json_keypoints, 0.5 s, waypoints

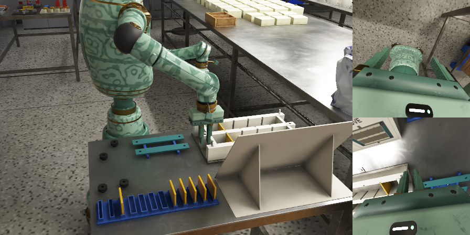R 233 -601 914, 1 -1 -100, -100 -1 -1, 15. L 411 13 836, 0 0 -100, 0 -100 0, 110. Base. Camera -110 -1563 1545, 21 86 -47, 97 -24 1
{"right": {"points": [232.0, -600.4, 1033.9, 250.0, -601.3, 913.9, 215.2, -601.5, 913.8]}, "left": {"points": [411.6, 12.9, 956.1, 411.5, -52.1, 836.1, 411.3, 77.9, 836.1]}, "base": [0.0, 0.0, 0.000]}

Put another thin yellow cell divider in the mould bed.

{"right": {"points": [59.1, -689.3, 1033.9, 76.7, -690.2, 913.9, 41.8, -690.4, 913.9]}, "left": {"points": [411.7, 12.8, 956.0, 411.6, -52.2, 835.9, 411.5, 77.8, 836.0]}}
